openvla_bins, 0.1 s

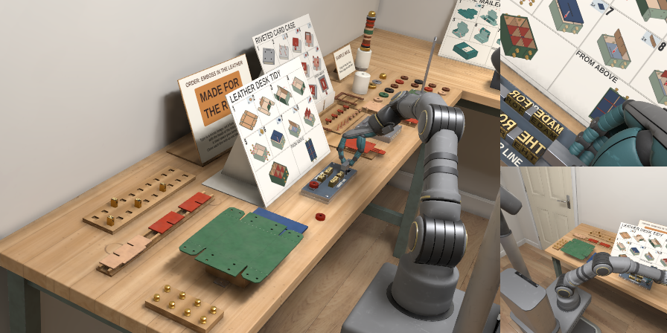R 271 -16 1922, -23 94 24, -89 -30 35, 9, tips 13 28 104, 18 50 105, 4 49 105. Base. Camera 887, 12 -88 -46

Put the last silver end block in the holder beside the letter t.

128 129 129 129 124 125 0 128 128 128 128 128 128 128 128 128 128 128 128
